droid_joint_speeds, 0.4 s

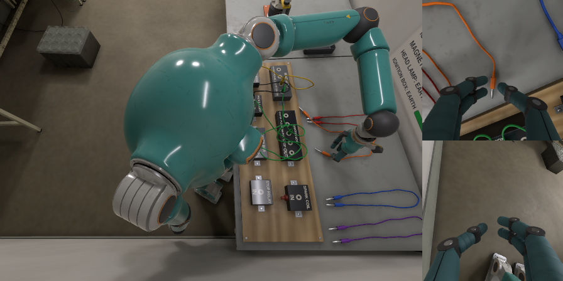R joints 21 -1 123 24 92 42 20, -128 -315 360, -67 7 -74, -38 82 43, 17, tips 0 -18 145, 12 16 146, -12 16 146. L joints 79 67 -71 111 81 -80 151, 444 222 838, 0 1 -100, -2 -100 -1, 16, tips 0 17 145, 12 -16 146, -12 -16 146. Torso joints 452. Base. Camera 193 -199 1580, -22 29 -93, 86 50 -5

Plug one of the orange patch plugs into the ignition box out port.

[0.00, 0.00, 0.00, 0.00, 0.00, 0.00, 0.00, 0.87, 0.000, 0.000, 0.000, 0.000, 0.000, 0.000, 0.000, 0.000, 0.000, -0.17, -0.10, -0.08, -0.07, -0.20, 0.14, 0.02, 0.92, 0.000, -0.010, -0.001, 0.000, 0.011, -0.002, 0.000, 0.010, -0.002, 0.000, 0.000, 0.000, 0.000]
